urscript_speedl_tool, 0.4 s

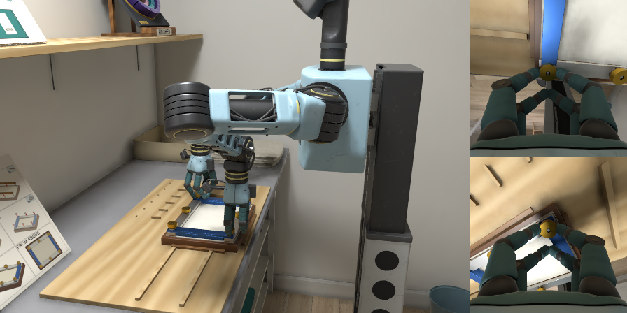R -106 515 1306, 0 100 0, 67 0 74, 18, tips 19 -17 130, 19 17 130, -19 6 127, -19 -4 127. L 6 514 1057, 0 100 0, 14 0 99, 20, tips 19 17 130, 19 -19 131, -19 -6 127, -19 4 127. Base. Camera 1403, 0 29 96, 100 0 0

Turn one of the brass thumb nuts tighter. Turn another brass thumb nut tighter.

speedl(in_tool([0.003, -0.015, 0.001, 0.00, 0.00, 0.78]), a=5) # right
rq_move(246) # right
set_thumb([0.000, 0.000, 0.000]) # right
set_index([0.000, 0.000, 0.000]) # right
set_middle([0.000, 0.000, 0.000]) # right
set_ring([0.000, 0.000, 0.000]) # right
speedl(in_tool([0.001, -0.014, 0.000, 0.01, 0.01, 0.74]), a=5) # left
rq_move(246) # left
set_thumb([0.000, 0.000, 0.000]) # left
set_index([0.000, 0.000, 0.000]) # left
set_middle([0.000, 0.000, 0.000]) # left
set_ring([0.000, 0.000, 0.000]) # left
set_base([0.000, 0.000, 0.000])
